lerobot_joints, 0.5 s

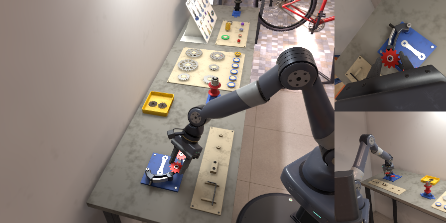R joints 40 40 84 34 41 107, 528 -291 75, 48 7 -87, 15 -99 0, 51. Torso joints 512. Base. Camera 838 255 929, -34 -66 -67, -87 49 -4
{"j1.pos": 40.5, "j2.pos": 40.2, "j3.pos": 84.1, "j4.pos": 34.4, "j5.pos": 40.8, "j6.pos": 107.3, "grip.pos": 46, "t1.pos": 512.5, "forward.pos": 0.0, "left.pos": 0.0, "turn_left.pos": 0.0}

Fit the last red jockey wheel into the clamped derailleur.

{"j1.pos": 40.5, "j2.pos": 40.9, "j3.pos": 84.3, "j4.pos": 34.9, "j5.pos": 40.1, "j6.pos": 106.6, "grip.pos": 44, "t1.pos": 512.5, "forward.pos": -0.1, "left.pos": -0.2, "turn_left.pos": 0.0}
